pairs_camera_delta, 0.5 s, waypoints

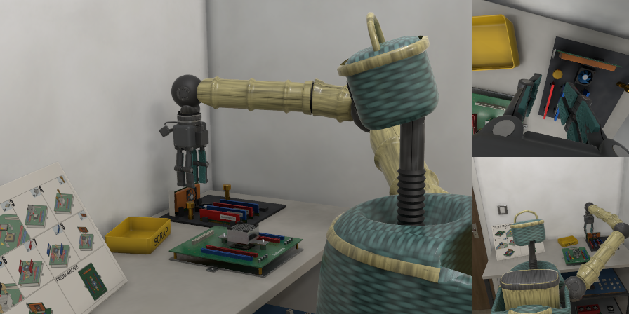R -115 56 2080, 4 98 21, 56 -19 81, 44. Base. Camera 642, -3 -97 -22

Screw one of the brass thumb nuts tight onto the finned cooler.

position x=-9 y=+32 z=+30 rotation rx=+0.7 ry=-3.2 rz=-0.3 grip=+1 | base forward=+0 left=+0 turn_left=+0.0
